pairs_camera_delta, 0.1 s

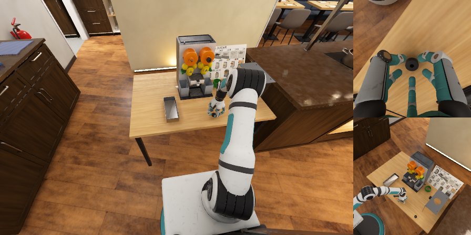R 295 -37 1031, 0 62 78, 1 -78 62, 52, tips 0 -33 146, 32 -11 146, 20 27 147, -20 28 146, -32 -10 146. Base. Head -9 52. Camera 823, 0 -62 -78

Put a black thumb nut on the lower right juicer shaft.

position x=+1 y=+9 z=+11 rotation rx=+0.2 ry=+0.0 rz=+0.0 grip=-1 thumb thumb_x=+0 thumb_y=+0 thumb_z=+0 index index_x=+0 index_y=+0 index_z=+0 middle middle_x=+0 middle_y=+0 middle_z=+0 ring ring_x=+0 ring_y=+0 ring_z=+0 little little_x=+0 little_y=+0 little_z=+0 | base forward=+0 left=+0 turn_left=+0.0
